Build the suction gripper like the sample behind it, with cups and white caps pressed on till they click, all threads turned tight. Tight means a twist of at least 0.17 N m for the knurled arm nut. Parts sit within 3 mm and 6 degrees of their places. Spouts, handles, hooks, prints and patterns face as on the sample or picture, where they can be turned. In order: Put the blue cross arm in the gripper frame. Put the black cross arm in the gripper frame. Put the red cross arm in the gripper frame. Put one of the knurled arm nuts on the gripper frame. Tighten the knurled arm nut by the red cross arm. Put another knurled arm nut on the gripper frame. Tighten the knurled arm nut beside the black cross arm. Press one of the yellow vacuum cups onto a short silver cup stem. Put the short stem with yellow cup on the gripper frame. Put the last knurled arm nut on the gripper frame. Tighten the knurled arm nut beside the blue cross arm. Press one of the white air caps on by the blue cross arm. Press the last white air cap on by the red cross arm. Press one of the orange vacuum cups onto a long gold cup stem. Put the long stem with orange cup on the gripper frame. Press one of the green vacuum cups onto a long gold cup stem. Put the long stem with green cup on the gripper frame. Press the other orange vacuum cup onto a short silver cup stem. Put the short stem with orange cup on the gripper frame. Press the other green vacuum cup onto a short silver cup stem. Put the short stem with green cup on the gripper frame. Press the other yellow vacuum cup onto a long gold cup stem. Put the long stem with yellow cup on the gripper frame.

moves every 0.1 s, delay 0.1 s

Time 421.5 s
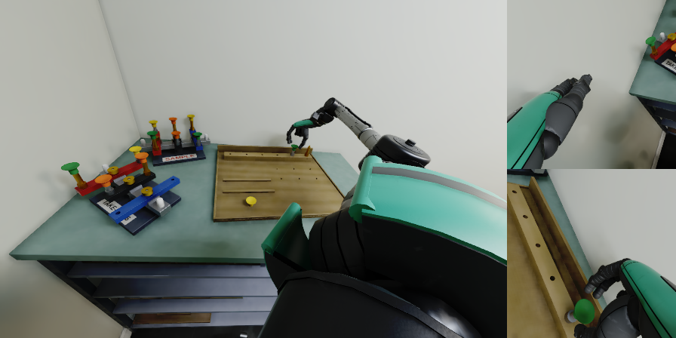C536 R561591425498600502432498573042t515518624i524576625m506576626r490540566l478539559e583548325 L416534248499600499582500443029t555396574i527357597m504346602r482355597l461380588e405520161 E445531

R501503500
hold
hold
hold
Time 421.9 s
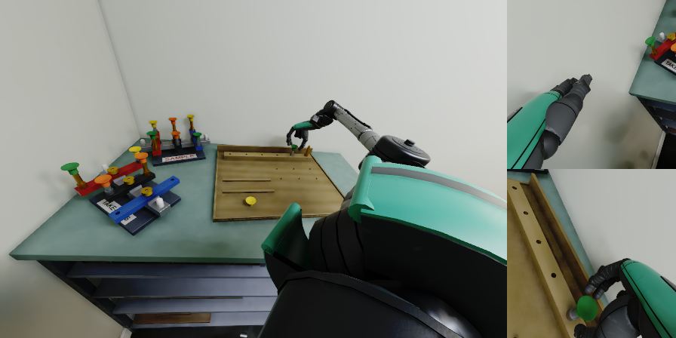C536 R561593425498600502432497573042t515518624i524575625m506576626r490540566l478539559e582548326 L416534248499600499582500443029t555396574i527357597m504346602r482355597l461380588e405520162 E445531

R500500499t500502500i500497500m500497500
Rt500508500i500492500m500491500
Rt500512500i500488500m500488500
R500500500t500511500i500488500m500487500
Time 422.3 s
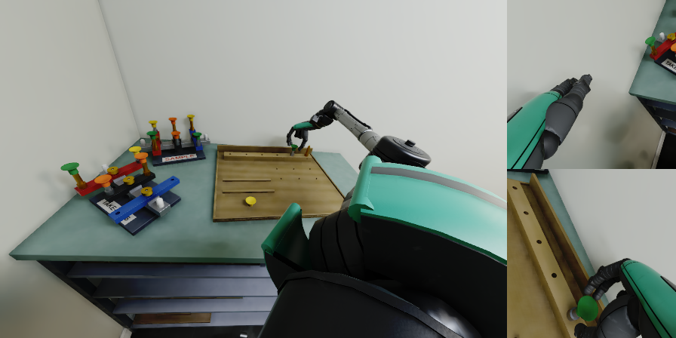C536 R561593425498600502432497573033t515522624i524570625m506570626r490540566l478539559e583548325 L416534248499600499582500443029t555396574i527357597m504346602r482355597l461380588e405520161 E445531

Rt500500499i500497500m500499499
Rt501506498i499500499m500499498r500500499l501500499
Rt501511497i499500498m500498497r500500497l501500497
Ri499499499
